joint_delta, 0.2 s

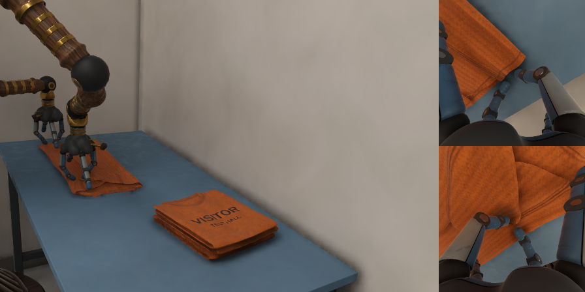R joints 56 52 -134 104 37 -66 -95, 416 -140 822, 1 3 -100, -99 17 -1, 22, tips 0 -20 178, 143 0 160, 0 21 178, -146 0 157. L joints -52 -6 62 93 6 -90 -20, 501 362 822, 0 -1 -100, -99 17 0, 23, tips 0 21 179, 146 0 157, -1 -21 179, -146 0 157. Torso joints 614. Base. Camera -290 -1683 1489, 66 69 -30, 74 -67 7

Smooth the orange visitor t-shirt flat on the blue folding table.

R499499500494504503496484t500507496i496500503m500488494r507500506 L499499498501500500503499t500499500i500500500m501500500r500500500 B500500500
